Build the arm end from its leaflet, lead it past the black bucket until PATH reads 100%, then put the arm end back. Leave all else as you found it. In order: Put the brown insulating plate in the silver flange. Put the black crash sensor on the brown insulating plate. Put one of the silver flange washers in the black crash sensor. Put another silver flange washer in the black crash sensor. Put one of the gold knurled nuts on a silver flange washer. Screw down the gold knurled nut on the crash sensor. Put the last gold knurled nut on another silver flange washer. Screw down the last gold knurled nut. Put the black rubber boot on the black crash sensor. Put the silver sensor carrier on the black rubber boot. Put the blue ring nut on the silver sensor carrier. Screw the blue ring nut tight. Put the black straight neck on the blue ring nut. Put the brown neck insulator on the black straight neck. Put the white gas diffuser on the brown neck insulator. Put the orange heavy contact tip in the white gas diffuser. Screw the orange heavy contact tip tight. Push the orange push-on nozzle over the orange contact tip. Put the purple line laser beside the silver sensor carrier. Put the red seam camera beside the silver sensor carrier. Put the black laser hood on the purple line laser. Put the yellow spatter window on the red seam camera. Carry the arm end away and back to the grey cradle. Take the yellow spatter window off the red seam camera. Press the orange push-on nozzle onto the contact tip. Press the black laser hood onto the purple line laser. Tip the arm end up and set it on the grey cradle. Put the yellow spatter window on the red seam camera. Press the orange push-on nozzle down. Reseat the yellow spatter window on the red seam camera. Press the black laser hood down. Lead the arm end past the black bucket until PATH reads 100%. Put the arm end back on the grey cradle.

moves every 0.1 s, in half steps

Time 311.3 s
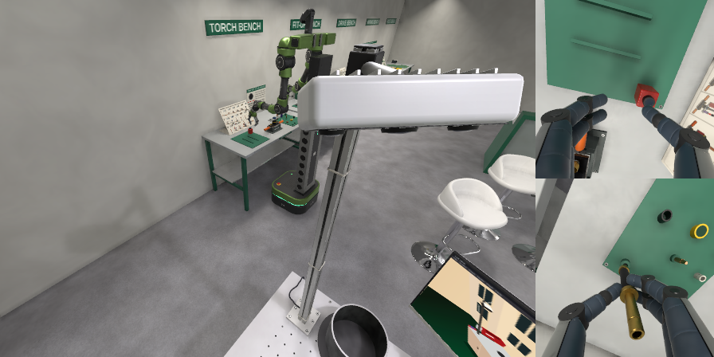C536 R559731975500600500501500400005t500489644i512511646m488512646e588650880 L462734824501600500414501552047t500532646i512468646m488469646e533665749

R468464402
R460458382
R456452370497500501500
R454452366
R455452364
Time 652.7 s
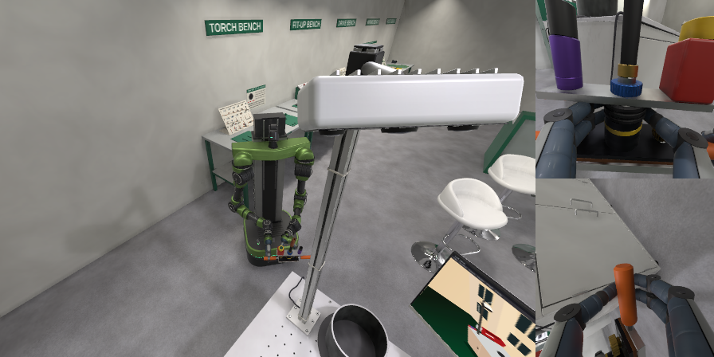C536 R508832481504559419494581558016t500485644i512518646m488518646e439814592 L542821480506521402400498494039t500527644i512471646m488472646e574816620

R501440503e501440498 L501434503e500440500
R500440500e501440498 L501432503e500440500
R500440500e501440498 L501432503e500440500
R500440500e501440498 L501432503e500440500
R499440502e500440500 L499432502e500440500
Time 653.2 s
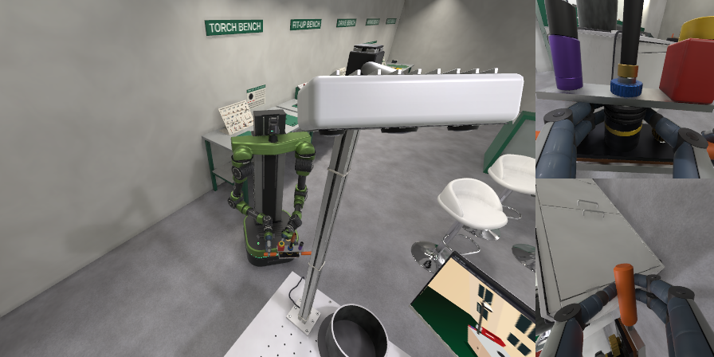C536 R508821481504559419494581558016t500485644i512518646m488518646e439803592 L542810480506521402400498494039t500527644i512471646m488472646e574804620

R499438502e500440500 L498430503e500440500
R499440502e500440500 L498432503e500440500
R499438502e501440498 L499430504e500440500
R501440503t500528485m500471486e501440498 L501434503e500440500
R501440503e501440498 L501432503e500440500
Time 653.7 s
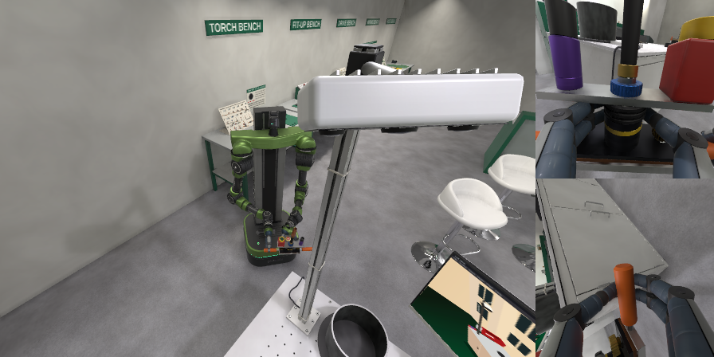C536 R508810481504559419494581558016t500484644i512517646m488518646e439792592 L542798480506521402400498494039t500527644i512471646m488472646e574793620

R501440503e501440498 L501432503e500440500
R499440502e501440498 L501434503e500440500
R499446502e501440498 L501438503e500440500
R499454502e501444498 L499448502e500444500
R499466502e501456498 L498458503e500454500
